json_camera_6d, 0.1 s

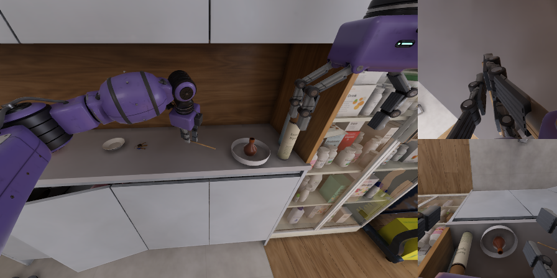R 251 -29 285, 0 83 56, -98 -10 15, 128. L -89 -4 608, -4 60 80, 34 -74 58, 4. Camera 436, 0 -83 -56
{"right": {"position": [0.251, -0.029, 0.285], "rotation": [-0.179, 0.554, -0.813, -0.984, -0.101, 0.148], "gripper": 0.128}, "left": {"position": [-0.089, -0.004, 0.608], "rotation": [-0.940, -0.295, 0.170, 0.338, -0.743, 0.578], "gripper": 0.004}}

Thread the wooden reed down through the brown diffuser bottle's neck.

{"right": {"position": [0.251, -0.029, 0.285], "rotation": [-0.179, 0.555, -0.813, -0.984, -0.101, 0.148], "gripper": 0.128}, "left": {"position": [-0.062, -0.017, 0.599], "rotation": [-0.874, -0.438, 0.209, 0.485, -0.770, 0.416], "gripper": 0.000}}
